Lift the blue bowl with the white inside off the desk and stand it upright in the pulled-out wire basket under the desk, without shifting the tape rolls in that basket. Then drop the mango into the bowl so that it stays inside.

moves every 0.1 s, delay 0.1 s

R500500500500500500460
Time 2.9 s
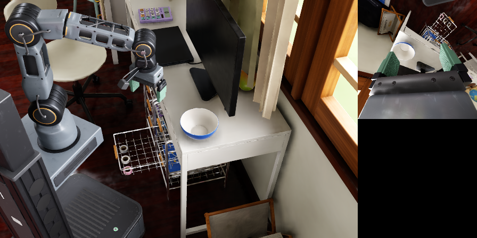C546 R476719494501600500414501551094e393653494

R504502500501502500460
R510506500501504501460
R521513499502508502500
R532520498504512503460
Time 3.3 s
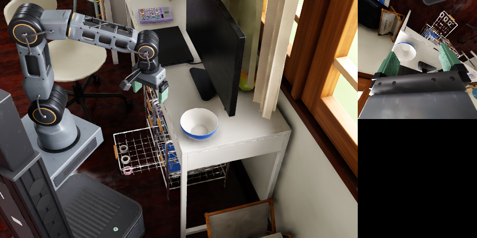C546 R481722494500600502417499556083e399654494

R538526497505515504460
R540529497506516504465
R540530498506517504500
R540531498505517504500
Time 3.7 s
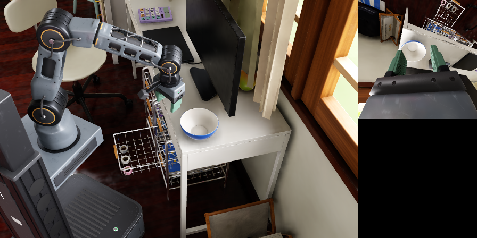C546 R497733493495599511432488573047e420659493

R539532498505517504500
R538533499505517504500
R537534498506517504500
R536535498506516504500
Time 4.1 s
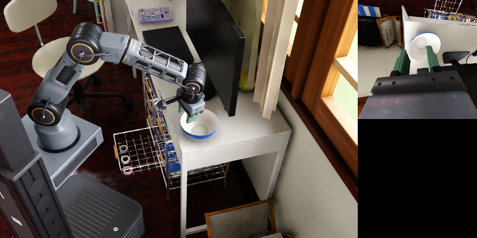C546 R513747492491598520453478586039e439670490

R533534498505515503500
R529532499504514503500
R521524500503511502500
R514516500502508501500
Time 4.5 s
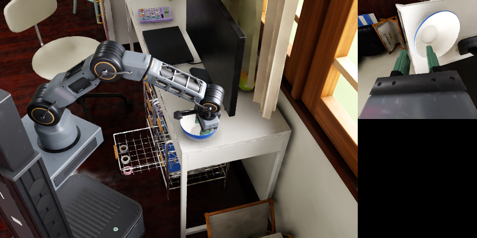C546 R525760492491596528472471591039e451683487

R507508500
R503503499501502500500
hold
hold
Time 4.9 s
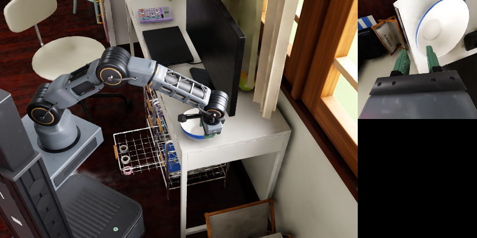C546 R527762491492595530476469592039e453685487

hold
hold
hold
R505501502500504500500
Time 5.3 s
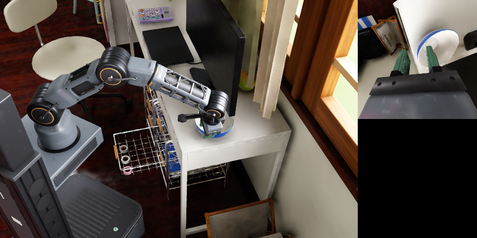C546 R527762491492595530476469592039e453685487

R511503503500509500500
R517504504500513500500
R519504504500515500500
R516504503500513500500
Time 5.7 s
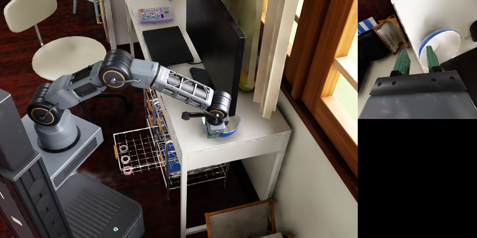C546 R534764493497595531492469595039e456689487

R512503502500509500500
R506501501500505500500
hold
R500500500
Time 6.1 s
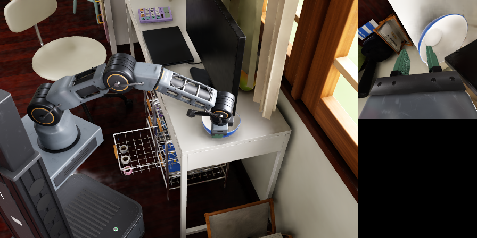C546 R537764493500595531500469595039e457691487

hold
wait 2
R503503502499506500500
R506507504499511500500
R506511506500512500500
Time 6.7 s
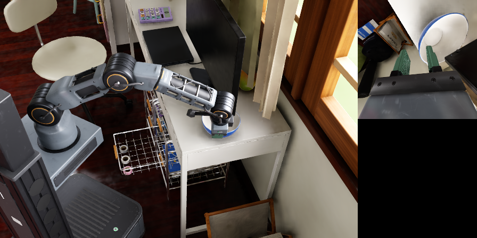C546 R538765494502595530506470595039e458692488

R505514506500510500500
R504519507500506500500
R502522508
R501519506
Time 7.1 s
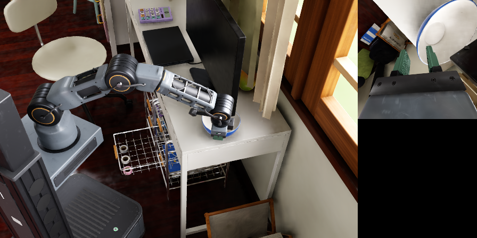C546 R540772497505595530517469594039e459695489

R501512504
R501505502
R500502501
hold
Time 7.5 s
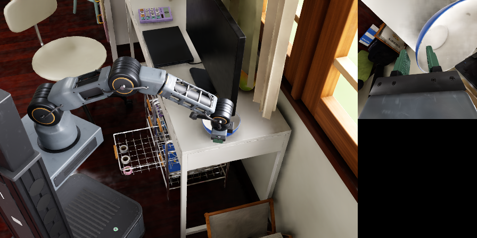C546 R540777498505595530517469594039e460697489

R500500500500500500461
hold
hold
hold
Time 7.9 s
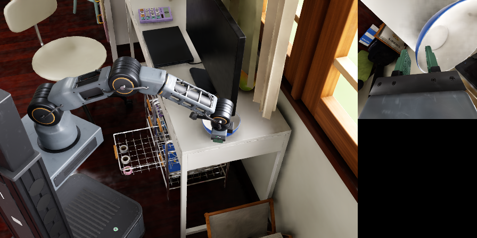C546 R540777498505595530517469594027e460697489

hold
hold
hold
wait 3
R495497499
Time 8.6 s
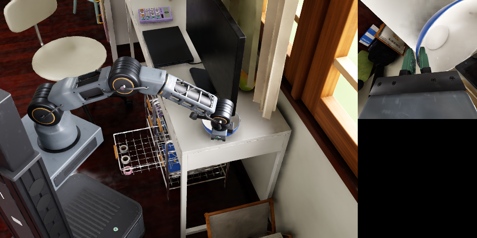C546 R540777498505595530517469594013e460697489

R490494497
R482494495
R475496493501500499500
R471496492
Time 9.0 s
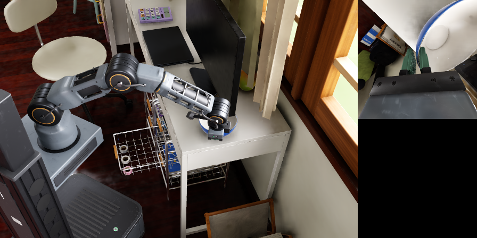C546 R536776497505595530517470594013e458692489

R470495491
R472492492
R474487493
R480480495
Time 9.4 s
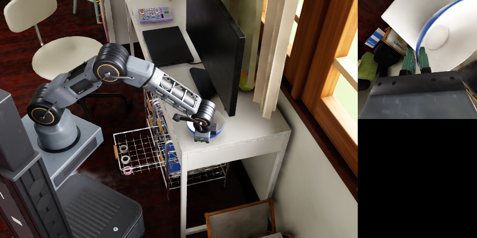C546 R524774494506595530516470594013e450682488

R486476496
R492479498
R495485499
hold
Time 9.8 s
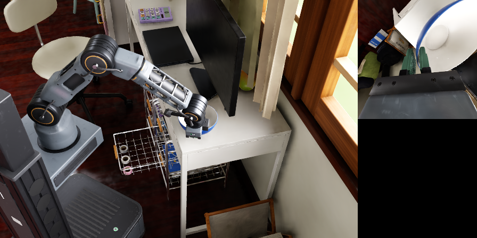C546 R517765492506595530516470594013e443674487

R499497500
hold
hold
R495499507501499500500
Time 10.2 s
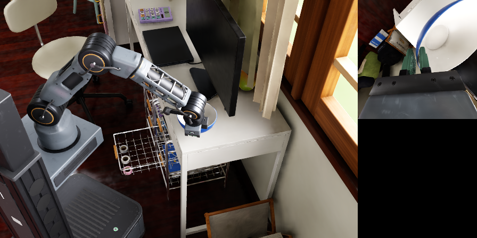C546 R516764492505595530516470594013e442673487

R488499515502497500500
R478498528501494500500
R470498538501493500500
R465498544501492501500
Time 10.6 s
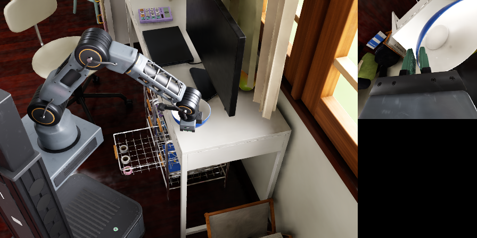C546 R510764500504595530511470595013e440671490

R464499545501491501500
R464500545501491501500
R463501545501491501500
R464503545501491501500
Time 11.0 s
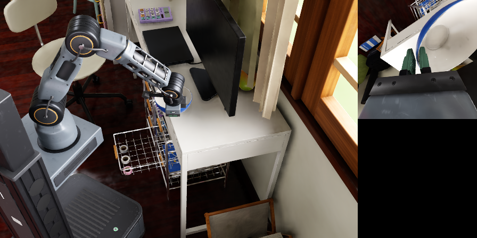C546 R493765522498595530498470595013e429664499

R464505545501491501500
R464507545501492501500
R465510544501492501500
R466514543502491501500
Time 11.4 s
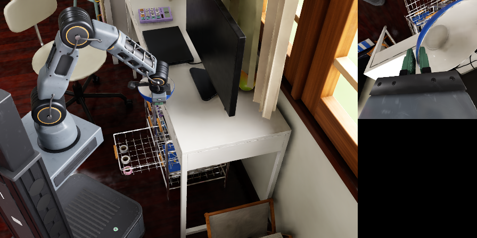C546 R478768541494595529486470594013e424662506

R466518543502491501500
R467523541501493500500
R470528538501495500500
R473535534
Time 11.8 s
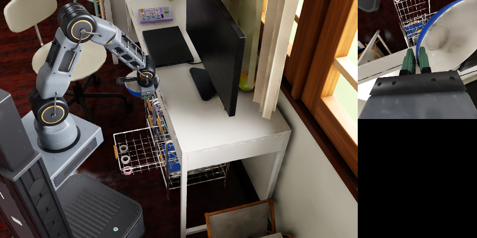C546 R464778558491595529477470592013e425665516

R477540530
R481546524
R486550519
R492549511
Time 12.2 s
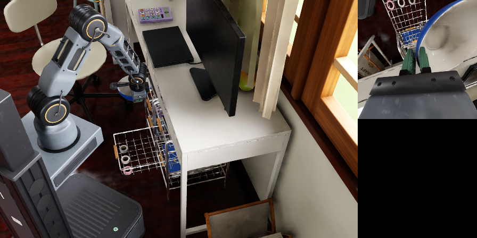C546 R456798569490595529476469592013e431675530

R496543505
R499531502
R500519501
R501508500
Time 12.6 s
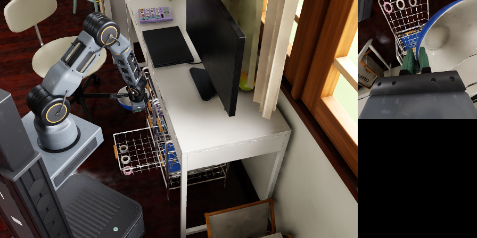C546 R454811571490595529476469592013e436684536

R501502500
hold
hold
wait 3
R501498501
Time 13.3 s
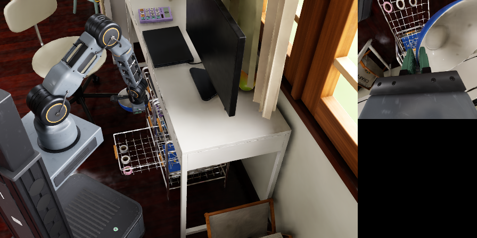C546 R455813571490595529476469592013e438686537

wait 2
R500498500
hold
R500500500
R500503500e500503500
